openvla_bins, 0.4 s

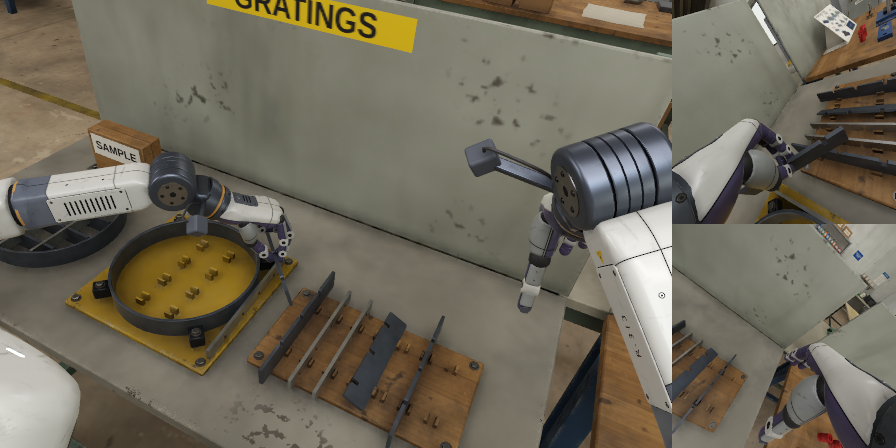R 234 53 594, -7 78 63, 45 -54 71, 96, tips 15 -12 123, 21 106 124, 4 106 125, -13 107 122, -28 104 102. L -108 53 895, 21 76 62, -93 35 -12, 0, tips 15 -39 124, 24 -53 125, 6 -54 125, -10 -42 56, -22 -42 51. Camera 734, 7 -78 -63

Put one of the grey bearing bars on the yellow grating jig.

128 128 128 128 128 128 255 128 128 128 128 128 128 128 128 128 128 128 128 128 128 128 88 105 152 128 78 105 0 128 128 128 128 128 128 128 128 128 128 128 128 128 128 128
